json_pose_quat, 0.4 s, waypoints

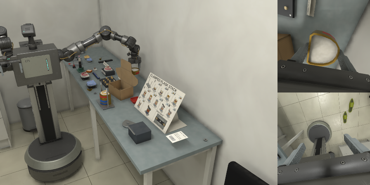R 342 -181 350, 0 0 -100, 0 -100 0, 110. L 241 812 140, 0 0 -100, -3 100 0, 77. Base. Camera 2198 -123 1039, -79 39 -46, 45 89 -1
{"right": {"position": [0.342, -0.181, 0.350], "rotation": [0.001, -1.000, 0.000, -0.001], "gripper": 0.110}, "left": {"position": [0.241, 0.812, 0.140], "rotation": [0.002, -0.013, 1.000, 0.001], "gripper": 0.077}, "base": [0.000, 0.000, 0.000]}

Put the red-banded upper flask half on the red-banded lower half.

{"left": {"position": [0.245, 0.806, 0.300], "rotation": [0.001, 0.009, 1.000, -0.001], "gripper": 0.062}, "base": [0.000, 0.000, -0.001]}
